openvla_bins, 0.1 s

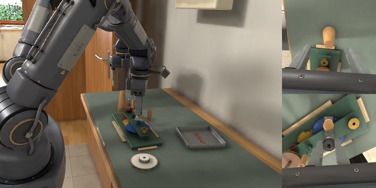R -9 58 878, -4 95 32, -11 31 -94, 22. L -80 -50 1079, -4 95 32, 94 -7 34, 70. Base. Camera 1330, 5 -95 -32

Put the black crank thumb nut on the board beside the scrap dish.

128 128 128 131 84 113 0 128 128 128 128 128 128 162 128 128 128
